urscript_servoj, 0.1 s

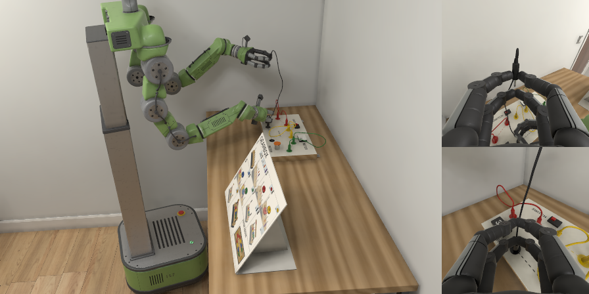R joints -1 -12 26 93 54 -65 67, 606 -65 94, 73 50 -46, 58 -82 2, 0, tips 18 -3 145, 18 6 147, -18 6 145, -18 -2 145. L joints -8 -18 73 73 67 -71 74, 610 -37 359, 66 -73 -17, -74 -67 0, 6, tips 18 11 147, 18 -11 146, -18 -6 146, -18 5 146. Torso joints 681. Base. Camera -102 -1689 980, 23 83 -51, 95 -30 -5
servoj([-0.0180, -0.2074, 0.4604, 1.6313, 0.9438, -1.1425, 1.1721]) # right
rq_move(255) # right
set_thumb([0.018, -0.003, 0.145]) # right
set_index([0.018, 0.006, 0.147]) # right
set_middle([-0.018, 0.006, 0.145]) # right
set_ring([-0.018, -0.002, 0.145]) # right
servoj([-0.1386, -0.3132, 1.2798, 1.2660, 1.1612, -1.2440, 1.2907]) # left
rq_move(243) # left
set_thumb([0.018, 0.011, 0.147]) # left
set_index([0.018, -0.011, 0.146]) # left
set_middle([-0.018, -0.006, 0.146]) # left
set_ring([-0.018, 0.005, 0.146]) # left
set_torso([0.681])
set_base([0.000, 0.000, 0.0000])

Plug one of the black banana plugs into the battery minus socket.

servoj([-0.0177, -0.1989, 0.4381, 1.6016, 0.9417, -1.1293, 1.1509]) # right
set_thumb([0.018, 0.034, 0.115]) # right
set_index([0.018, -0.045, 0.097]) # right
set_middle([-0.018, -0.042, 0.100]) # right
set_ring([-0.018, 0.045, 0.098]) # right
servoj([-0.1389, -0.3036, 1.2781, 1.2569, 1.1608, -1.2443, 1.2915]) # left
rq_move(255) # left
set_thumb([0.018, -0.001, 0.142]) # left
set_index([0.019, 0.004, 0.138]) # left
set_middle([-0.018, 0.009, 0.138]) # left
set_ring([-0.018, -0.010, 0.138]) # left
set_torso([0.680])
set_base([0.000, 0.000, 0.0003])
